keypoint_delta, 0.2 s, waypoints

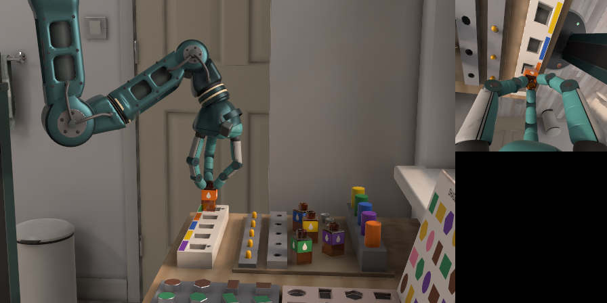R -34 317 1318, -13 99 -2, -93 -11 34, 19, tips 0 -15 151, 18 10 153, -16 9 153. Base. Camera 422, 0 19 98, 100 0 0

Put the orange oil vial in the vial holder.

R500505501486498505514502495t500504498i490494495m508495496 B500500500
